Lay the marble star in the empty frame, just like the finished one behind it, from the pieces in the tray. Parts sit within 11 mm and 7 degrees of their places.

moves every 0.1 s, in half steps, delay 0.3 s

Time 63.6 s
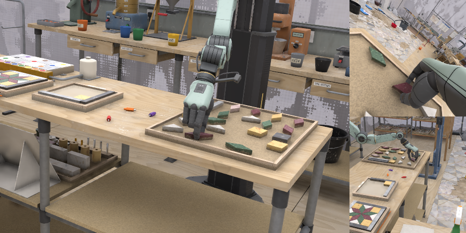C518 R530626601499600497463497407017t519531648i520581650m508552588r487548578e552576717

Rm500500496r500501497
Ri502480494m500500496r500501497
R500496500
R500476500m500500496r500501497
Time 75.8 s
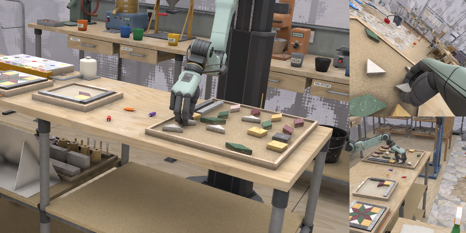C518 R520626634499600497454497411024t520534649i531577650m508576651r486549580e552596744

Rt502520494i499491497m499491496r500500496
Ri498490498m500491497r500500497
Rt501518495i498490497r500500497
Rr500500497
Rr500501497
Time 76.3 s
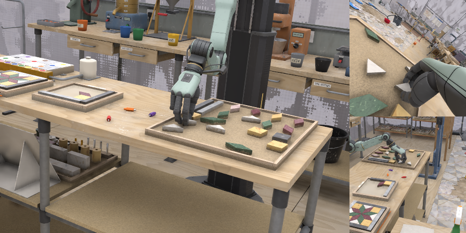C518 R520626634499600497454497411022t520536648i531577650m508576649r486549576e552596744

R500486500
R500464500r500501497
R483450514500508500500
R453450534500522500500r500501497
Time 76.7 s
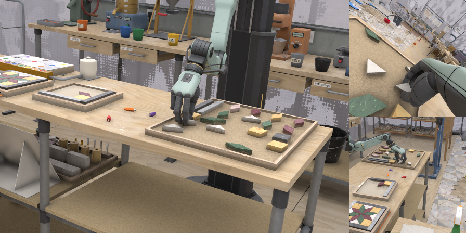C518 R520626634499600497454497411021t520536648i531576650m508575649r486549572e552596744

R424458552500536500500
R408468564500544500500
R402480569503548500500
R400488570503550500500
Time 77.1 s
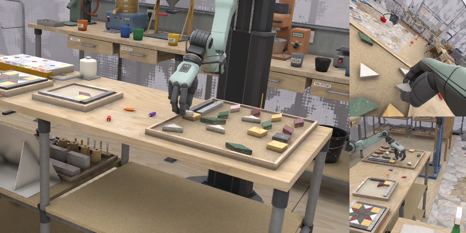C518 R517618636499600496450496413021t520536648i531576650m508575649r486550570e550595743

R400494570501550502500
R400498570501550502500
R400500570503550500500
R399500572503548500500
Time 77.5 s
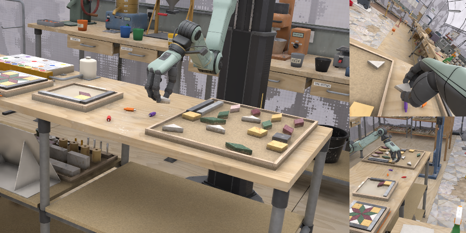C518 R494612652498600497421497439021t520536648i531576650m508575650r486551568e546596746

R399502569501548502500
R399502569501550502500
R400504570501550502500
R400510570501548502500
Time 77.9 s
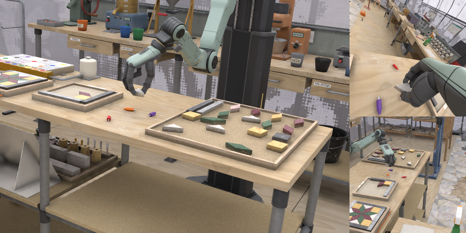C518 R472611667498600498404497471021t520536648i531576650m508575650r486551568e540595747

R405516567501546502500
R414520559501542502500
R427522552501536502500
R439520542501530502500
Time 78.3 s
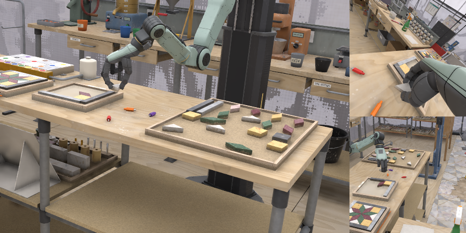C518 R450613683497600499400497508021t520536648i531576650m508575650r486551568e531592747

R452516533501524502500
R466512524501518502500
R480508516500510500500
R489504506500504500500
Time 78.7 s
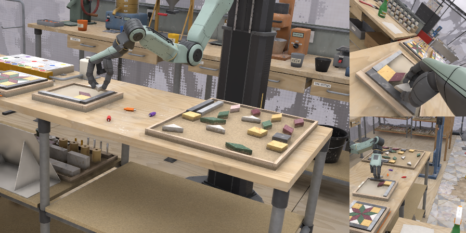C518 R435617693497600500406497533021t520536648i531576650m508575650r486551568e522588746

hold
hold
hold
R501510502500500503500
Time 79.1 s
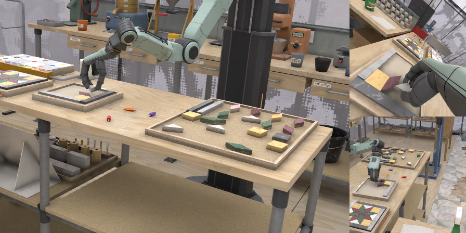C518 R428619698497600501410497544021t520536648i531576650m508575650r486551568e519586746

R500520503
R500522503
R500518500
R500514500
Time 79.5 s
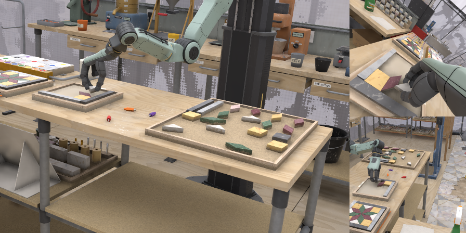C518 R428621698496600501410496544021t520536648i531576650m508575650r486551568e519586746

R500510500
R500506500
hold
hold
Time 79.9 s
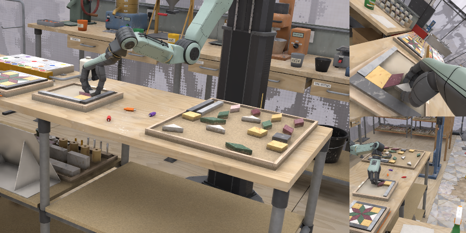C518 R428625698496600501410496544021t520536648i531576650m508575650r486551568e520587747

Rt500514496i499493498m500494497r500501499
Rt500505499i500497499m500498499r500501500
Rt500499500i500501500m500501500r500499500
Rr500499501
Rt500499500i499501500m500501500
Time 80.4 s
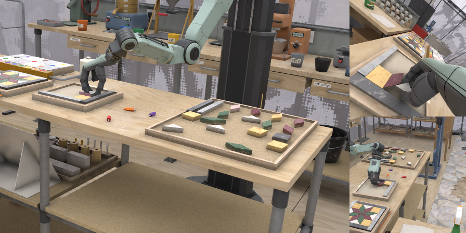C518 R428625698496600501410496544022t519536648i531576650m508576649r486551568e520587747

Rt500499500m500501500
Rt500498500i500502500m500503500
Rt500497500i500502500
Rt500498500i500502500
Rm500502500r500499503
Rr500499506
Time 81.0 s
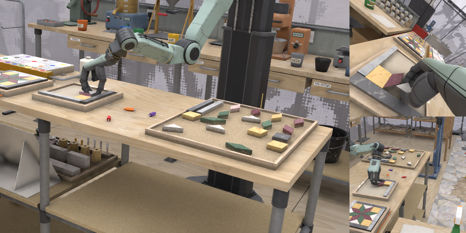C518 R428625698496600501410496544027t519533648i531579650m508578650r486551568e520587747

Rr500498508
R500498500r500499507
R500486500r500499505
R500474500500502500500
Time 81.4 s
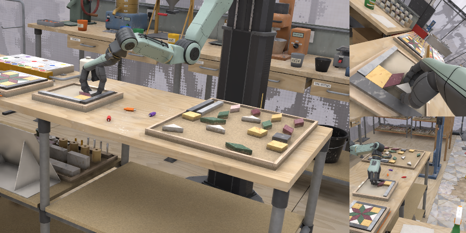C518 R428625698496600501410496544031t519531648i531581650m508581650r487550571e520587747

R500476503498512497500
R500484503495524491500
R498492504493530488500
R497496502492532486500
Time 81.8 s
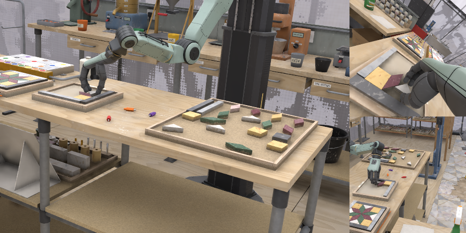C518 R428623698496600501411496545031t519531648i531581650m508581650r487548579e520587746

R498496504490534487500
R498494504490534490500
R499496506490534490500
R499498506489532489500
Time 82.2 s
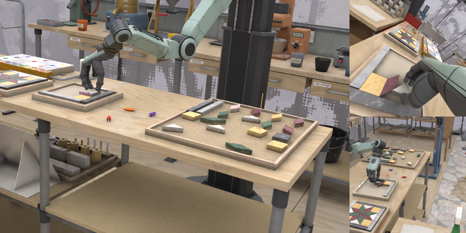C518 R428620699504600496422506562031t519531648i531581650m508581650r487548579e514581743

R499498506487532490500
R499496506488532491500
R499496506488532491500
R500498503488528494500
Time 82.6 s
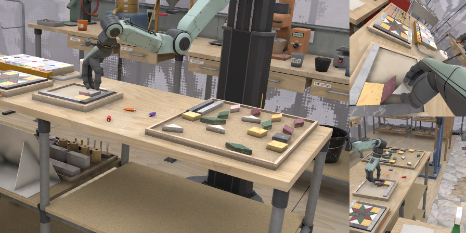C518 R428620699509598485442517579031t519531648i531581650m508581650r487548579e508576741

R501506502492522496500
R501514504495514497500
R500516503496506498500
R500516500
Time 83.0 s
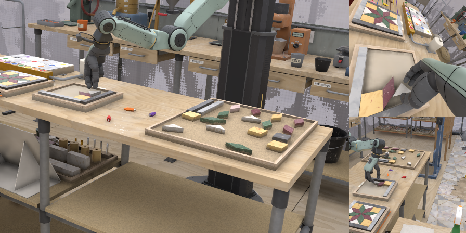C518 R428619700510596475461527588031t519531648i531581650m508581650r487548579e504573742

R502512499500500500500
R502506496
R505502481
R511500466
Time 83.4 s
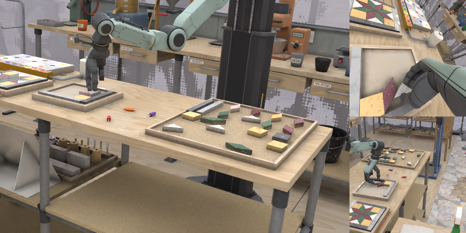C518 R428622700509595470470531590031t519531648i531581650m508581650r487548579e504573743

R513500462
R510498467
R507498477
R505500486
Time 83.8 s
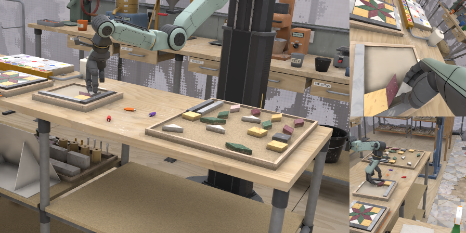C518 R430623696509595470470531590032t519531648i531581650m508582650r487548579e504572740

R502500493
R502498496
R500492497504500502500
R500486500508500504500
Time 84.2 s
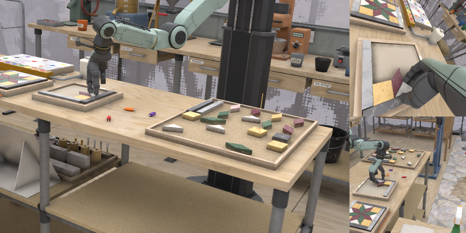C518 R431623691509595471470531590032t519531648i531581650m508582650r487548579e504570737

R500484500514500505500
R500486497521500507500
R502486496525500509500
R503486495525500509500
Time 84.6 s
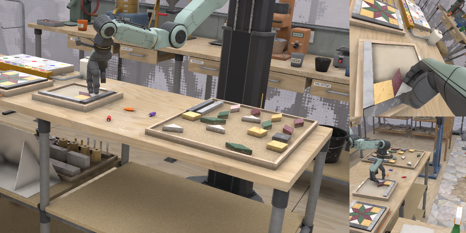C518 R431621690508596473469528591032t519531648i531581650m508582650r487548579e504569736

R502486496522500508500
R502488496519500505500
R502492499515500503500
R500494497511500504500
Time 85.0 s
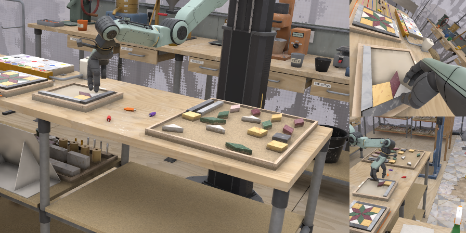C518 R431619690502599490468510594032t519531648i531581650m508582650r487548579e505563730

R500496497507500502500
R500496500504500502500
hold
hold
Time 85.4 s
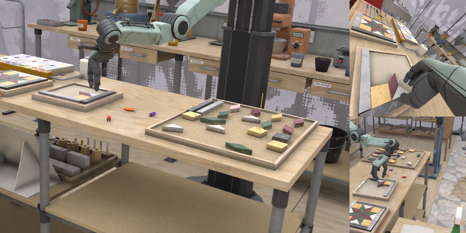C518 R431617690499600501468499595032t519531648i531581650m508582650r487548579e505558725

hold
Rt500499501i500503501m500499500
Rt500490503i498513503m499491495
Rt500474502i495528502m499475473
R500500500t501465500i495535499m500473454
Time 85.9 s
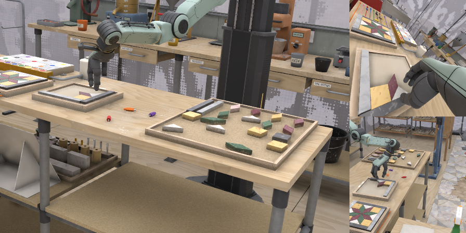C518 R431616690498600504468496595032t519531648i531581650m508582650r487548579e505557724

Rt501469497i492528496m502486453
Rt500480497i493516496m501496469
hold
R500500500t500496499m500499495
